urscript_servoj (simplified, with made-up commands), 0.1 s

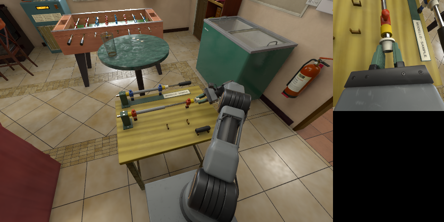R joints 39 67 55 51 96 25, 563 -216 81, 16 87 -47, 94 1 35, 22. Torso joints 407. Camera 15 146 692, 63 -17 -75, -26 -97 0
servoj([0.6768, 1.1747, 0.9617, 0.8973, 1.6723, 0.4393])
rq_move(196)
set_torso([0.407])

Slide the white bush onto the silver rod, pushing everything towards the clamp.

servoj([0.6635, 1.1488, 1.0165, 0.9030, 1.6453, 0.4242])
rq_move(255)
